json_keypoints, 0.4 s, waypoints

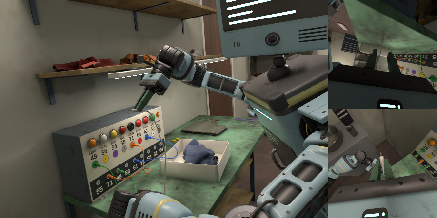R 567 41 420, 57 41 -71, 58 -81 0, 11. L 543 100 98, -24 -81 -54, 96 -27 -1, 30. Base. Camera 419 783 560, 9 -98 -20, -99 -7 -10
{"right": {"points": [497.9, -8.0, 504.7, 558.0, 53.8, 419.8, 575.7, 28.9, 419.7]}, "left": {"points": [571.7, 196.4, 163.5, 567.3, 93.0, 97.9, 519.6, 106.5, 98.5]}, "base": [0.0, 0.0, 0.000]}

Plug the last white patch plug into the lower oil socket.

{"right": {"points": [498.0, -8.0, 494.7, 561.0, 49.6, 409.8, 572.7, 33.1, 409.7]}, "left": {"points": [562.5, 176.4, 140.7, 558.7, 72.5, 76.0, 510.9, 85.8, 76.4]}, "base": [0.2, -0.3, 0.000]}
